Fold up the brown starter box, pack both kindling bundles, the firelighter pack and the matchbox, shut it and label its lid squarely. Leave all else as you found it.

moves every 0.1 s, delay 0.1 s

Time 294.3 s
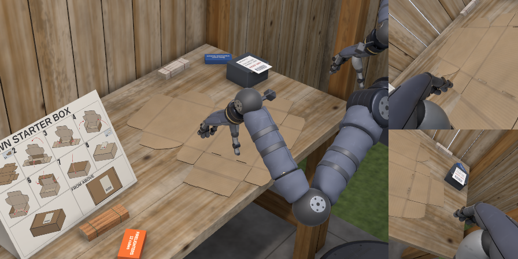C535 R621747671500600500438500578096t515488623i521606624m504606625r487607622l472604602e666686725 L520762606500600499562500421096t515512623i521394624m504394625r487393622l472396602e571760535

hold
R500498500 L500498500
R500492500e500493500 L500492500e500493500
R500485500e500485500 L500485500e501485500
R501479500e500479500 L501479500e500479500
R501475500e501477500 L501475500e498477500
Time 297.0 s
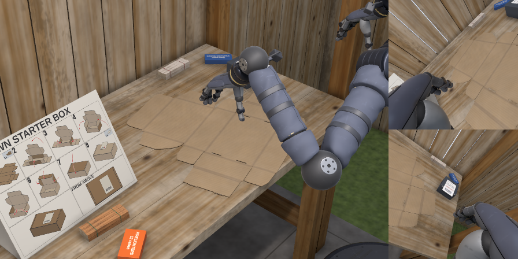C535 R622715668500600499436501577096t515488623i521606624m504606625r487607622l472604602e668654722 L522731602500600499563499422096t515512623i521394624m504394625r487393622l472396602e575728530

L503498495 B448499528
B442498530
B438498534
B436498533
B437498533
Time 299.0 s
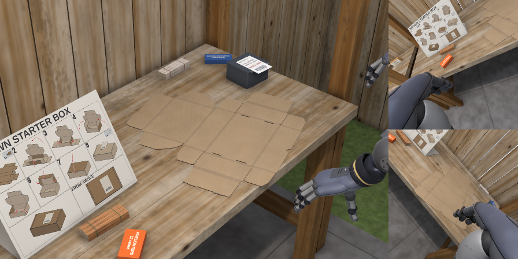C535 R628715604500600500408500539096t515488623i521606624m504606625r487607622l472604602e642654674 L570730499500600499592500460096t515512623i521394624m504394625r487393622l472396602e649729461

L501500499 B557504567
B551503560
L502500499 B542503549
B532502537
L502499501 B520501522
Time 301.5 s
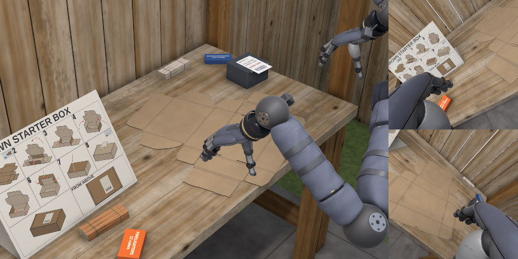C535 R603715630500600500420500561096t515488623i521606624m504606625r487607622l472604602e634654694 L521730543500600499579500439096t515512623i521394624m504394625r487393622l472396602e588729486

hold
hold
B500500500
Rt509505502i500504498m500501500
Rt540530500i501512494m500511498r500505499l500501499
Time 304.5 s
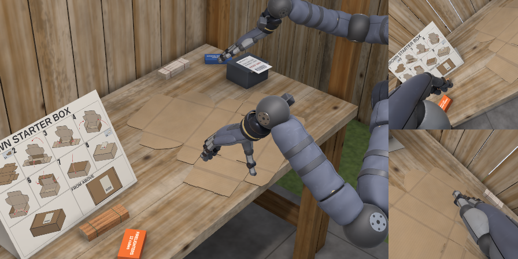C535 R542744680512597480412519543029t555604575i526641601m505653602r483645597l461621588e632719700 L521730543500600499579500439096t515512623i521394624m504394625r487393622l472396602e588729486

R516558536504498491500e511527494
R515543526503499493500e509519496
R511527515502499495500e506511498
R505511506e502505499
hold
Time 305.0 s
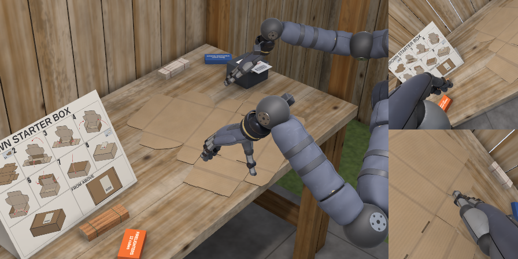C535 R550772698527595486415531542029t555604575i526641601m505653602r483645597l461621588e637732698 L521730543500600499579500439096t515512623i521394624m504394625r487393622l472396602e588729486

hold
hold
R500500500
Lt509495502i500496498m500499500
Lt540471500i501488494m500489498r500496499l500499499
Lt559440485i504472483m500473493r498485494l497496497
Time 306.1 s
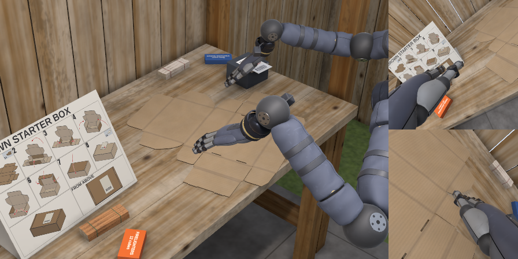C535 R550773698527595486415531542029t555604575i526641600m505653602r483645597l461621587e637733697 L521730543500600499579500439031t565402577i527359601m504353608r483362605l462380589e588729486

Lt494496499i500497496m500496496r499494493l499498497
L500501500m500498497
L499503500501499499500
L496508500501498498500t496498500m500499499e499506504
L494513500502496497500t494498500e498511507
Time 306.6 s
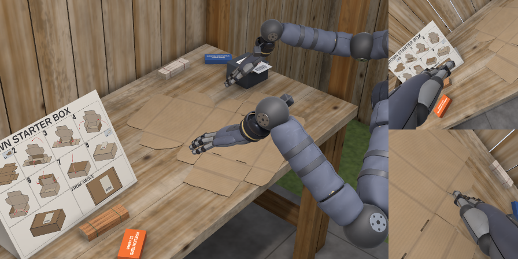C535 R550773698527595486415531542029t555604575i526641600m505653602r483645597l461622587e637733697 L521731543501600500580499440029t557397574i526359601m504347602r482356597l461379588e588729486

L492519501503495496500t496498500e499515509
L491525504503495494500t497499500e497518512
Rl500500499 L489529508503495493500t497499500e494520516
L488533513503494492500e492523520
L489536519503495492500t503501500e491524523
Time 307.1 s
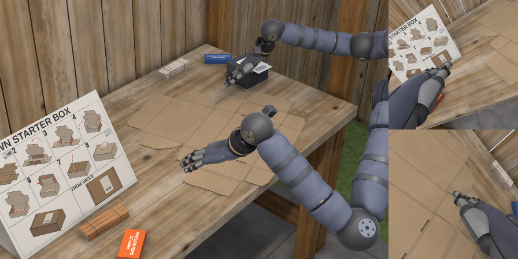C535 R550773698527595486415531542029t555604575i526641600m505653602r483645597l461621588e637733697 L516744545512599506585493447027t551395574i526359601m504347602r482355597l461379588e586737492

Rl500500499 L489539526503496492500t504501500e490525527
L490539533502497491500t504501500e487524532
L491538541500499492500e484522536
Rl499504495 L492535548499500493500e482519538
L494531554498502494500t498500500e481516541
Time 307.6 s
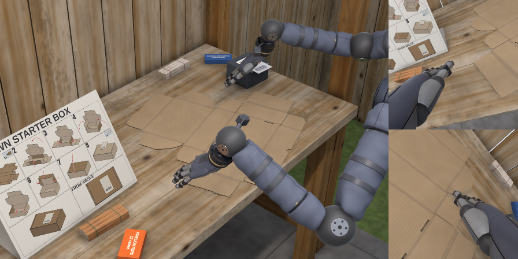C535 R550773698527595486415531542029t555604575i526641600m505653602r483645597l461618591e637733697 L511765563528596509585480452028t556396574i526359601m504347602r482355597l461379588e579750508

L496526558497503495500t501500500e480512543
R501500500 L498520560496504497500t501500500e480508543
L500514559495505499500t501500500e480504542
L501508557494506501500
L501504553494506502500t501500500
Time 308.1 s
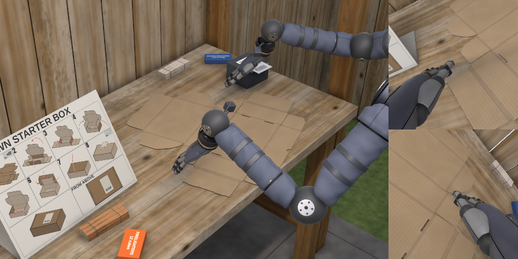C535 R550773698527595486415531542029t555604575i526641600m505653602r483645597l461620589e637733698 L509777594535594499580470448028t556396574i526359601m504347602r482355597l461379588e568755531

L501500548494505503500
L501497542494505504500e486492530
L501496535495504505500t499500500e488491524
L501495527496503505500t498499500
L501495520497503504500
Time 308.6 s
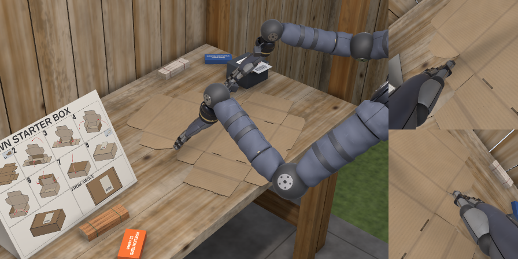C535 R550773698527595486415531542029t555604575i526641600m505653602r483645597l461620589e637733698 L509776617528595485577468444029t558397574i526359601m504347602r482355597l461379588e560752550

L500496514498502502500t499500500
L500498507499501501500
hold
Lt499500500
Lt499499500
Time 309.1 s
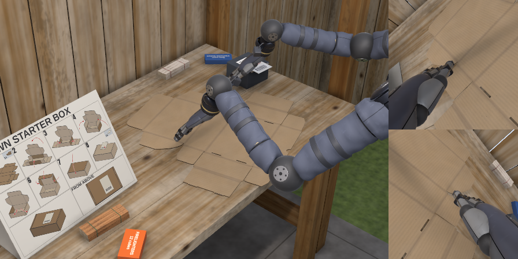C535 R550773698527595486415531542029t555604575i526641600m505653602r483645597l461620588e637733698 L509775622525595482576469443029t556397574i526359601m504347602r482355597l461379588e558750555

hold
hold
R500499500 L500499500500501500500
R499498501500499500500 L499498500t501500500
R499498501500498500500 L499498500500502500500
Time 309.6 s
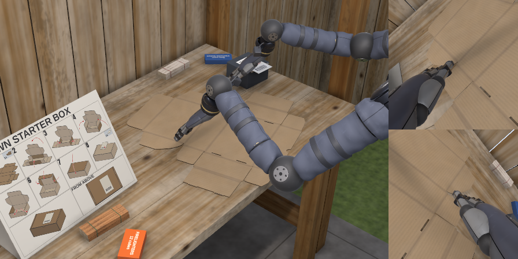C535 R550772698527595486415531542029t555604575i526641600m505653602r483645597l461621588e637733698 L509775622525595482576469443028t556396574i526359600m504347602r482355597l461379587e558750555

R499499502500498500500l499502497 L498499499
R499500502500498500500 L498499499500502500500t497499500
R498500502500498500500 L497499500
R498501503500498500500 L497500500500502500500
R497501504 L497501500t501501500
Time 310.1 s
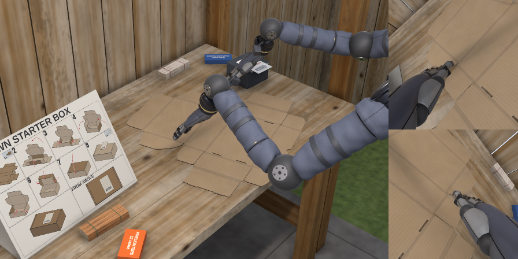C535 R549772699528595487413531539029t555604575i526641600m505653602r483645597l460620588e637732698 L508774622524595481574469440028t554395574i526359600m504347602r482355597l461379587e557749555

R497502503500498500500 L497501500500502500500t502501500
R497503503 L496502500
R497503504500498500500 L496503499500502500500
R497504504 L496503499
R497505504500498500500 L496503499500502501500
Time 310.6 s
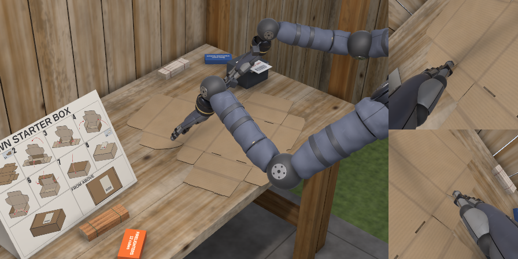C535 R548774702529595488412531536029t555604575i526641600m505653602r483645597l460620588e635731697 L506775621524595480572469437028t556396574i526359600m504347602r482355597l461378587e557749556

R498505504 L496504499
R498505504501498500500 L496505500500501500500
R497507504 L496505500500502500500
R497507504500498501500 L496505500l500500499
R498508504 L496506499500502500500
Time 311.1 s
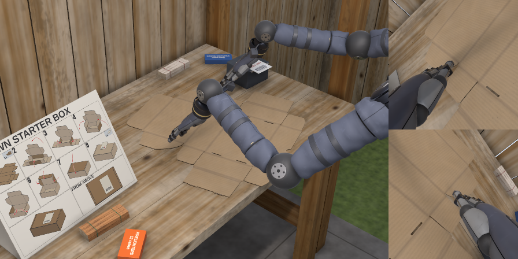C535 R546777704529595490411531533029t555604575i526641600m505653602r483645597l460620588e634730696 L504778621522595479570469435028t556396574i526359600m504347602r482355597l461378587e556748556

R498508504500498500500 L496507500500502500500
R498509503 L496508500l500500499
R497509503500498500500 L497508500500501500500
R498510502 L498509500500502500500
R499510502500498500500 L499510500500502500500l499496495
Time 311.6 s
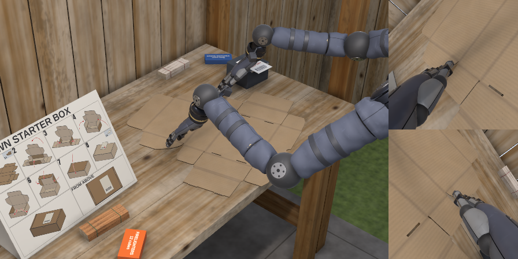C535 R545782706530595490410531530029t555604575i526642600m505653602r483645597l460621588e632730694 L501782621522595478568469433029t556396574i526359600m504347602r482355597l461382591e556748556

R499512501 L499511500500502500500
R499512501500498500500 L499511500500502500500
R500512501 L499512499
R500511500i500501499 L500511500
R500510500i500502497 L501510500
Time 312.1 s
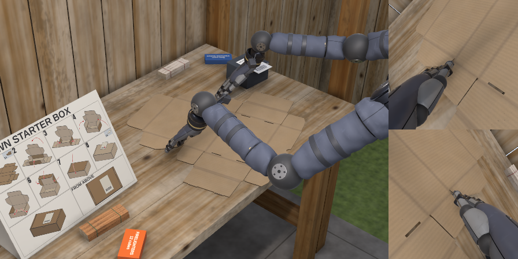C535 R545788706530595491409531527029t555604575i526642599m505653602r483645597l460621588e631731692 L501788621522595478566469431029t556396574i526359600m504347602r482355597l461380589e557749556

R500509500i500501499 L500509500
R500508500i500501499 L500508500
R500504500i500501499
Ri500501498
L499502500
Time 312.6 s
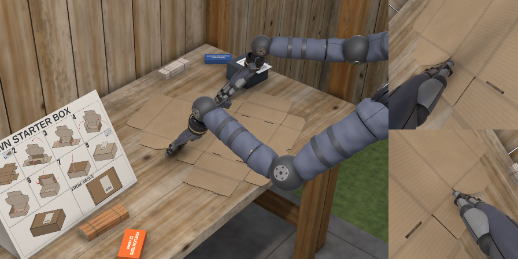C535 R544792706529595491409530527030t555604575i526643598m504654601r483645597l460621588e631732691 L501792621521595478566470431029t556396574i526359600m504346601r482355597l461380589e558750556

Rm500499501
R500501497i500500499 L502501501
R499501488 L508500506m500501502
R499500482i500501499 L512500509
R499500485i501504495 L511500508m501502503
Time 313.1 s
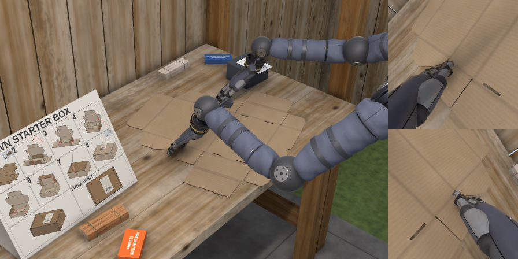C535 R544792703529595491409530528029t555604575i526639602m504654601r483645597l460621588e631733691 L503792623521595478566470431029t556396574i526359600m504345601r482355597l461380588e559751556

R500500489i501504494m501498502 L508500507
R499500489 L508500507
R499500490m501498502 L507500507500501500500m502503503
R500501493 L503501504
R501501497m501498502l501500500 Lm502502502
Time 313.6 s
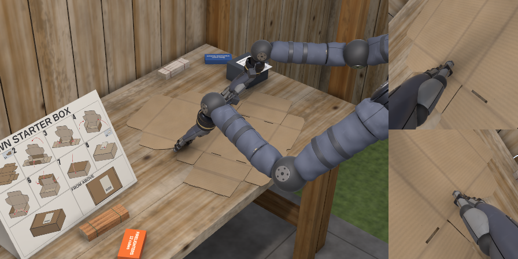C535 R544791697529595491409530527029t555604575i526641600m504653602r483645597l460621588e631735689 L507791626520595478566470431029t556396574i526359600m504347602r482355597l461379588e560752558

R501501499500501500500 L498501500499501499500m502501501
R502501499m502498503 L498501500499502499500
R502501498500501499500l499500500 L498501500499503499500m501501500
R504500496499503499500l499503496 L497501500500503499500
R507500492499506499500 L494501500500505499500
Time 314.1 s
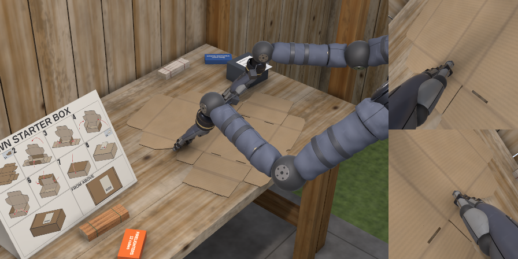C535 R544791696529595491409530530029t555604575i526641600m504654602r483645597l461620589e632736690 L506791626520595477564470429028t556396574i526359600m504348603r482355597l461379588e560752558

R508501492500506500500 L493501500499506499500m502500500
R506501494500504500500 L495501500499505499500m501499500
L497501500
R501501499 Lm501501501
R501501498499501499500 L499501500499501500500
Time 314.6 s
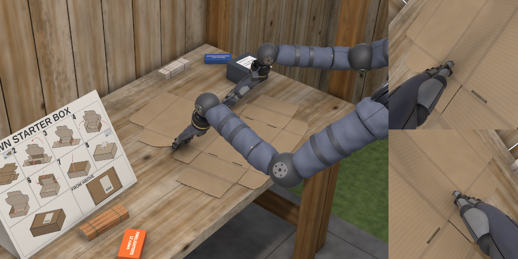C535 R547791693527596489412530537029t555604575i526641600m505653602r483645597l461621588e636739691 L504791626519595476559470425029t556396574i526359600m505346602r482355597l461379588e558750559

R501501498m501498502 L499501500499502500500m500501501
R501501498m501498502 L499501500m500501502
Lm500502502
R501500502500500499500 L498500499m500501501
R502497507 L494498496m500501501
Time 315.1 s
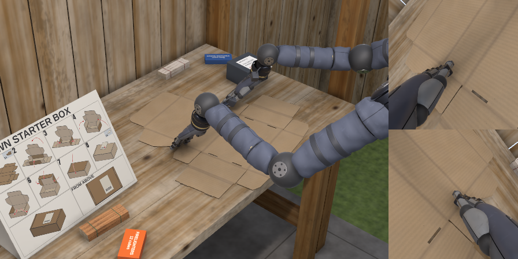C535 R548791692528595488412530538029t555604575i526641600m504654601r483645597l461621588e636740690 L504791626518595476558470424029t556396574i526359600m505347602r482355597l461379588e558750559

R504493509e503495508 L493494493
R508489504e507496510 L500488492
R513482496m499501499 L510481490m500499499
R521471487 L520471486
R526464483 L526464482
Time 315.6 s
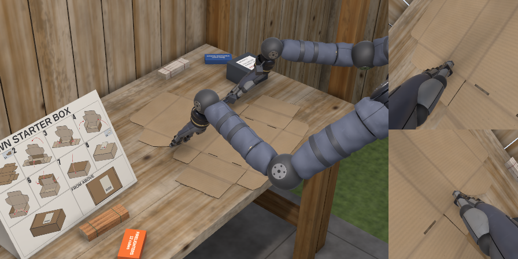C535 R552785693528595488413530538028t555604575i526641600m505652603r483645597l461621588e639739694 L505785622518595475557469424029t556396574i526358600m505347603r482355597l461379588e557749556

R528461482 L528461481
R524467485i500500499 L524468484500500499500l500501500
R513483492 L513483492
R503496498 Li500499499
Ri501504495 Ll499496495
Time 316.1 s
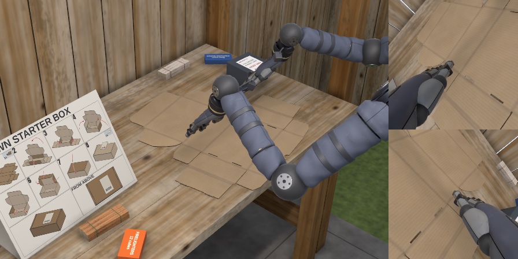C535 R563770686528595488412530538028t555604575i526639602m505653603r483645597l461621588e647739700 L516770614518595476557470424029t556396574i526358599m505347602r482355597l461381590e558749546

Li500499498
Ll499496495
hold
R501499499i500503496 L501499500i500499499
Li500499499
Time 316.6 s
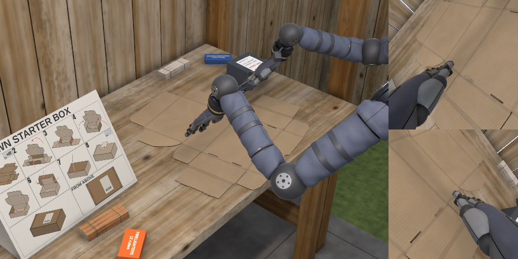C535 R563770686528595488413531538028t555604575i527640601m505653603r483645597l461621588e646739700 L516770615518595475557469424028t556396574i526360601m505347602r482355597l461380588e558749547

hold
Li500498498
Li501498497
Li500499498
Re499504497
Re498510491 Li500500499
Re497512488 Li500499499
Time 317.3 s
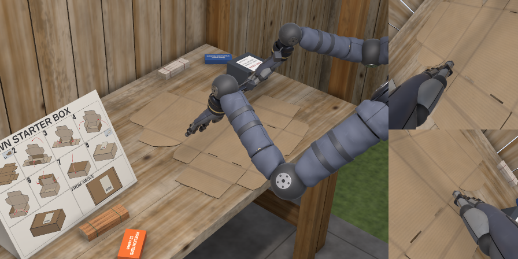C535 R563770686528595488413531538028t555604575i526641601m505653603r483645597l461621588e646740699 L516770615518595475557469424028t556396574i526360601m505347602r482355597l461380588e558749547

Rl500499500 Li500499499
Li501496495
hold
Rl499504495
hold
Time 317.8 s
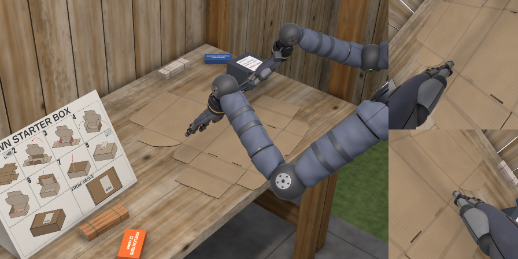C535 R563770686528595488413531538028t555604575i526641601m505653603r483645597l461618591e646743696 L516770615518595475557469424028t556396574i527359601m505347602r482355597l461380588e558750547

hold
Lt504502502i499499499m499502502
Lt519521513i495508507m499523517r500509509l500501500
Lt520550532i492521517m499576520r503553524l502523514
Lt497578544i491529519m501602485r506594502l512563510
Lt453591539i493525514m502582455r507591462l517577480
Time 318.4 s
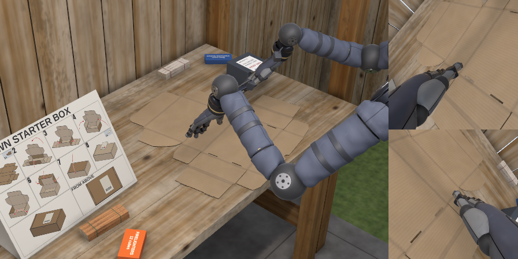C535 R563770686528595488413531538028t555604575i526641601m505653603r483645597l461621588e646743696 L516770615518595475557469424028t572414586i522369610m504375621r483370610l461384593e558750547

Lt446570521m502537453r506552450l513556460
Lt456540504m501507477r502513466l508520464
Lt480518497r500501490l505502485
Lt490508497r500500494l502500494
Rt505498501i500501499m500499501 Lt495504499m500500499l501500496
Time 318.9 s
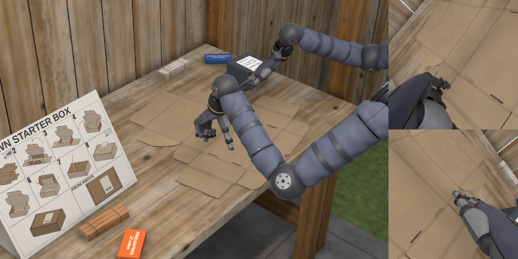C535 R563770686528595488413531538028t555604575i526641601m505653603r483645597l461621588e646743696 L516770615518595475557469424069t520509624i515394623m506457575r490460570l478461564e558750547

Rt520479513i496492508m499473519r500489510l499500500 Lr500500498l500499497
Rt521449532i492478517m499427520r502450523l502477515 Ll500500498
Rt496422545i490471520m501399486r506408503l512436511
Rt452408539i493473515m502421455r507410465l518422481
Rt442429520m503462456r505446448l513444457
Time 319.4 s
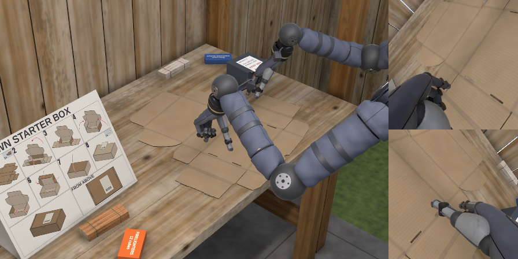C535 R563770686528595488413531538027t576560604i519622616m503581622r485594620l465595604e646743696 L516770615518595475557469424073t515512623i515394623m506457574r490460566l478461560e558750547

Rt456460504l510479464
Rt481483497m500498493
Rt493494498m500500495r500500495l501500495
R500498500500499501500t497509500i500485502r500500498 L500499499501501501500t500486502i500508502
R501495500500498502500t498512501i500481497l500501497 L501499499502501501500t500483500i500512502
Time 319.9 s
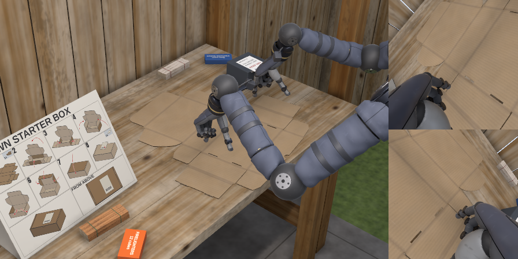C535 R563770686528595488413531538071t517489624i516606623m506543576r490540567l479538563e646743696 L516770615518595475557469424072t515512623i515394623m506457574r490460566l478461560e558750547

R503494500501497503500t499513500i500484495 L502499498503501502500t500485498i500511501
R504494499501497504500t500509497i500487485 L503499497503501502500t500490493i500512495
R506496500501497504500t500510490i500492487 L504501496503502502500t501489486i500511490
R506498500501496504500t501512483i500496492 L504502495504502502500t501490486i501513483
R507499499501496504500t501509487i500500499 L504503494503501502500t500493496i500505497r500500499e506502485
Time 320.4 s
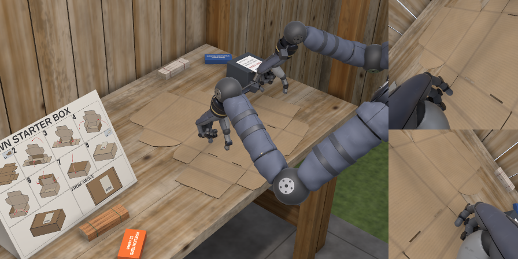C535 R565767686523597491409525534040t516507622i516580612m506544574r490540566l479539560e649744698 L517770614515597480556475421040t515490618i515414621m506457574r490460566l478461560e560751543

R508500499500497504500t499505501i501493497m500500499r500500499l500500499 L505503494503501502500t500491499i502512494m500500498r500500497l500499498
R509502500500497504500t499498503i501498498m500500501r500499500 L506505493503502502500t498499497i500502495m501500500r500499500l501500500
R510504500501497504500t499499500i500499500m500500501r499500500 L506506493504502502500t500501496m500500501r500500501
R510505500501497504500t500501494i500503500m500500501r500500501 L506507493504501502500t500504496m500500501
R510506500501497503500t500502494 L506507492503501502500
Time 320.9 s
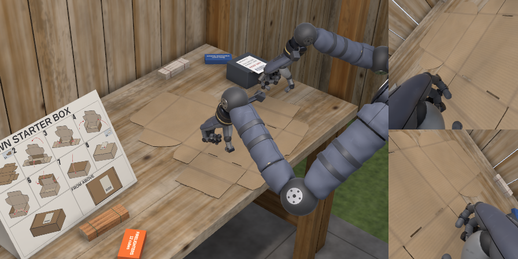C535 R569768686516599494405517528031t516514613i516577608m506544575r490540566l478539559e657747700 L519772610510598486554483418027t515482608i516424608m507457574r490460566l479461559e564753535

R510506499501496503500 L506508492503501502500
R511507499501496504500 L507508492503501502500
R511508500500497504500 L507509492503502502500
R511509500500497504500 L507509491503502502500
R511510500501497504500 L507510491503501502500
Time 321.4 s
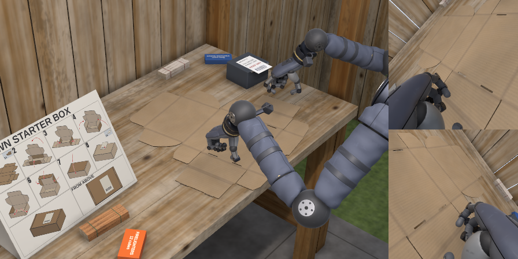C535 R574772685510599496403511522030t516516607i516578608m506544575r490540567l478539559e666750701 L522776607507599491553489416030t516484607i516422607m506457574r490460566l479461559e570755527

R511511500501497504500 L507510492504501502500
R511512500501497503500 L507510492504502502500
R510513499501497503500 L506510492503502502500
R509513499501496504500 L506511493503501502500
R509514500501496504500 L505511493503501502500
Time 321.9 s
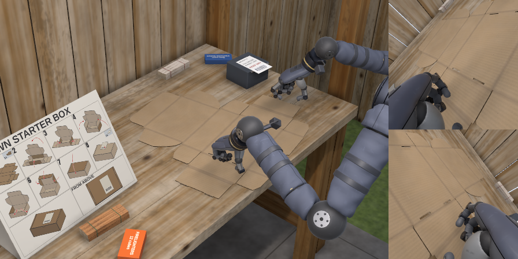C535 R580778685503600498401503516030t516516607i516578608m506544575r490540567l478539559e677753701 L526782602502600498550497414030t516484607i516422607m506457574r490460566l479461559e578756519

R508514500501497504500 L505511494503502502500
R508515500500497504500 L504510494503502502500
R507515500500497504500 L504511495503501502500
R505515500501497504500 L504511496503501502500
R504515500501497504500 L503510496503501502500
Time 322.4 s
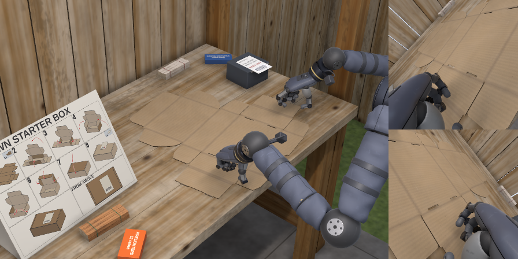C535 R584785685496600499401496510030t516516607i516578608m506544575r490540567l478539559e688754700 L528788599499600503548504412030t516484607i516422607m506457574r490460566l479461559e586757513

R503516500501496504500 L502510497504501502500
R502515500 L501510498503501502500
R501512500 L500510499
R501509501 L499510499
R501509501 L499510499
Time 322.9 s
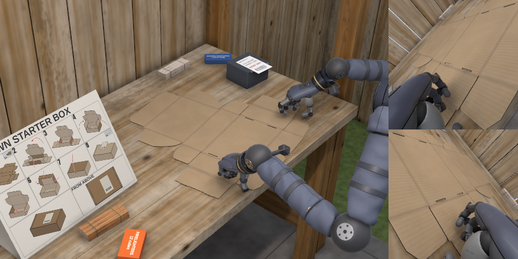C535 R585794685490599500401490505030t516516607i516578608m506544575r490540567l478539559e693755699 L529794598495599509546510412030t516484607i516422607m506457574r490460566l479461559e591758510

R501509501 L500509499
R501509501 L500509499
R500507501 L500507499
R500507501500500500500
L499507500
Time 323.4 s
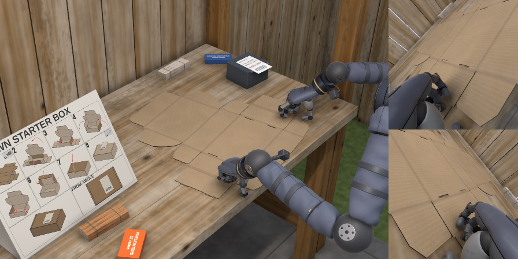C535 R586797686489599501401489505029t516517607i516578608m506544575r490540567l478539559e693756698 L529797597494599509546511412029t515483607i516422607m506457574r490460566l479461559e591758511

hold
Rt500498501 Lt501501500
R498505499 L501505502t501502501
R496502495500499500500 L504502505
R494500492 L506500509
